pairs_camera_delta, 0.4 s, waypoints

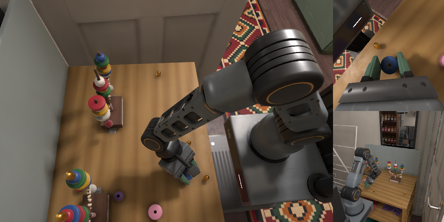R 71 198 658, 52 71 48, -61 70 -38, 42. Base. Camera 716, 6 -44 -90

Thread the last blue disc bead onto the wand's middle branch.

position x=-33 y=-57 z=-34 rotation rx=-1.2 ry=+7.4 rz=+14.9 grip=-10 | base forward=+0 left=+0 turn_left=+0.0
